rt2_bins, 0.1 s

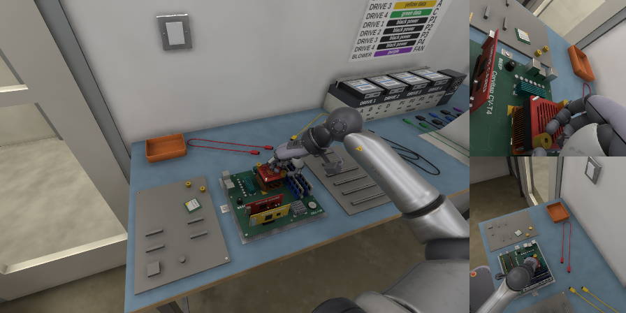R 395 -352 60, 0 0 -100, 78 63 0, 11, tips 14 23 90, 15 56 92, 5 37 62, -8 34 55. Base. Head -30 42. Camera 122 -44 476, 64 -37 -67, -50 -87 0

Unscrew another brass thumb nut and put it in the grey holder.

0 128 128 128 129 129 129 245 128 128 128 128 128 128 128 128 128 128 128 128 128 128 128 128 128
